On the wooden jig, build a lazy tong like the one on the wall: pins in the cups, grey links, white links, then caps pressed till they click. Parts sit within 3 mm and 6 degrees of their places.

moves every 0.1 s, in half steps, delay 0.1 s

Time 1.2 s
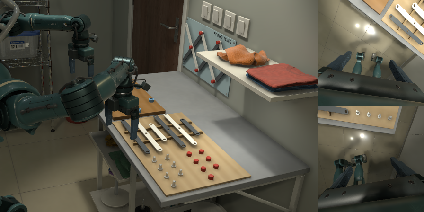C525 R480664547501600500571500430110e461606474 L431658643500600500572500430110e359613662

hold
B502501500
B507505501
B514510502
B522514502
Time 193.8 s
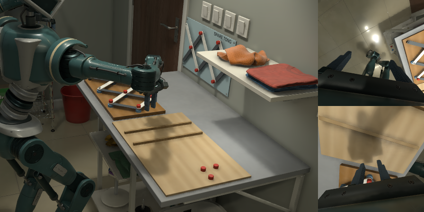C525 R505701667500600501439501421035e493638593 L358658778500600500597500474110e290630764

R550500407500514500500
R550500407500514500500
R552500406498516500500
R551500408498516500500e460514461
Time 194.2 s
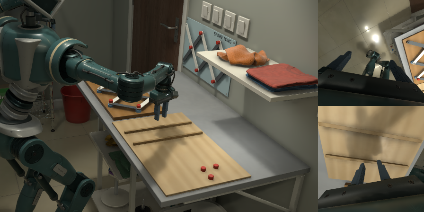C525 R516701646500600500430500429035e483640578 L358658778500600500597500474110e290630764

R552500406500516500500e464518469
R551500408500516498500
R552502406499516498500
R552502404498514500500
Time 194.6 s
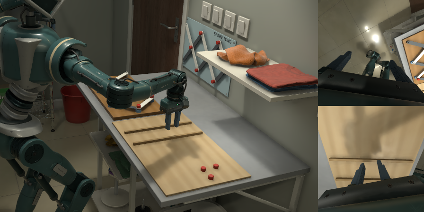C525 R528701625500600501422501438035e475643571 L358658778500600500597500474110e290630764

R551500408500514500500
R552500406500516500500e495506497
R552500406498516500500
R551500408498516500500
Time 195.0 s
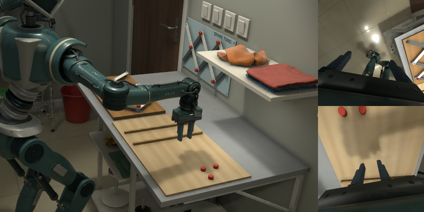C525 R540701604500600501415500448035e473644569 L358658778500600500597500474110e290630764

R551500408498514500500
R551508410499510498500
R547518419499508498500
R531528448
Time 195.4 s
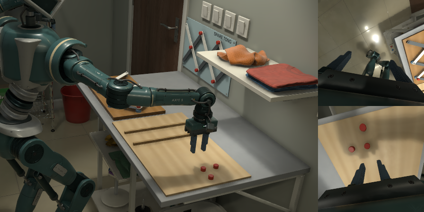C525 R551702583500600500410500457035e476643572 L358658778500600500597500474110e290630764

R516532477
R506520493
R502506500
hold
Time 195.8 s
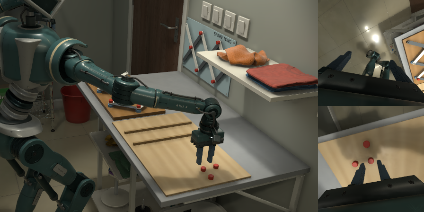C525 R555707575500600500409500458035e480642575 L358658779500600500597500474110e290630764

hold
hold
R500518500
R500534502
